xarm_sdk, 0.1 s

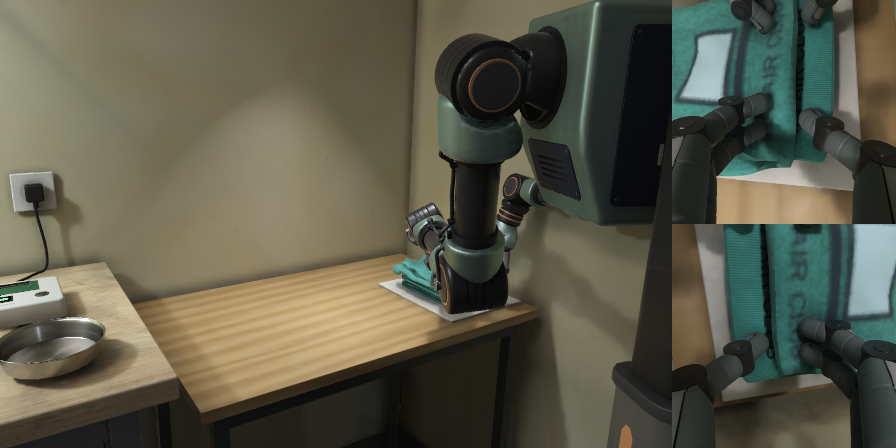R 639 -3 73, 9 32 -94, 87 44 23, 23, tips 0 -21 145, 12 20 147, -12 19 147. L 593 87 72, 48 -45 -75, -86 -43 -29, 23, tips 0 20 145, 12 -19 147, -12 -20 147. Base. Camera -607 477 520, 97 -8 -24, -8 -100 1
right.set_servo_cartesian([638.8, -2.7, 73.2, 166.2, -13.7, 120.2])
right.set_gripper_position(156)
right.move_thumb(0.0, -20.7, 145.2)
right.move_index(11.5, 19.7, 146.6)
right.move_middle(-11.5, 19.4, 146.9)
left.set_servo_cartesian([593.4, 87.1, 72.4, -159.0, -36.1, -76.3])
left.set_gripper_position(155)
left.move_thumb(0.0, 20.4, 145.4)
left.move_index(11.5, -19.2, 146.7)
left.move_middle(-11.5, -20.1, 146.7)
base.move(0.0, 0.0, 0.0)

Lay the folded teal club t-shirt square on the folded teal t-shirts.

right.set_servo_cartesian([642.2, -1.3, 72.1, 166.4, -13.7, 120.1])
right.set_gripper_position(100)
right.move_thumb(0.0, -16.8, 145.2)
right.move_index(11.5, 14.7, 146.6)
right.move_middle(-11.5, 13.5, 146.9)
left.set_servo_cartesian([596.4, 88.5, 72.4, -159.1, -36.1, -76.1])
left.set_gripper_position(97)
left.move_thumb(0.0, 15.6, 145.4)
left.move_index(11.5, -14.3, 146.7)
left.move_middle(-11.5, -15.1, 146.7)
base.move(0.2, 0.1, 0.0)
